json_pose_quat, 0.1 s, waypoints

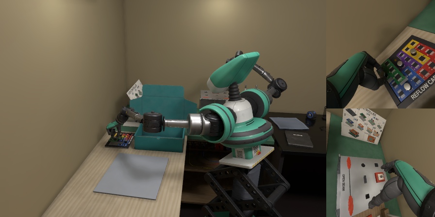R 401 -356 357, 0 0 -100, 100 0 0, 96, tips 15 -12 123, 21 106 124, 4 106 125, -13 107 122, -28 104 102. L 710 362 65, 1 -2 -100, -92 -39 0, 6, tips 15 -31 124, 16 -59 125, 7 -45 63, -10 -42 56, -22 -41 51. Base. Camera -586 1263 828, 65 -68 -34, -72 -70 1
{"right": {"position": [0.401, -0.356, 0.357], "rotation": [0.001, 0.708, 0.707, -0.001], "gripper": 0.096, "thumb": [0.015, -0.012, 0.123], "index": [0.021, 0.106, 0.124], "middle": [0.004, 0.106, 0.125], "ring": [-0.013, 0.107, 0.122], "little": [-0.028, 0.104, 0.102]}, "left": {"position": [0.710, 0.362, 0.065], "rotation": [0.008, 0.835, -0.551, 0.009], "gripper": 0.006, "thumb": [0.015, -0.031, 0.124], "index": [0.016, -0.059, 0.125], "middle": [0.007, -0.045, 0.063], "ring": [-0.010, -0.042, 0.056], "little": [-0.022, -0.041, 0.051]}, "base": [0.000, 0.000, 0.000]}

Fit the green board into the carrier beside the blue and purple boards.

{"right": {"rotation": [0.000, 0.708, 0.707, 0.000]}, "left": {"position": [0.710, 0.362, 0.056], "rotation": [0.008, 0.836, -0.548, 0.009], "gripper": 0.000, "thumb": [0.016, -0.042, 0.121], "index": [0.018, -0.048, 0.122], "little": [-0.021, -0.040, 0.051]}}
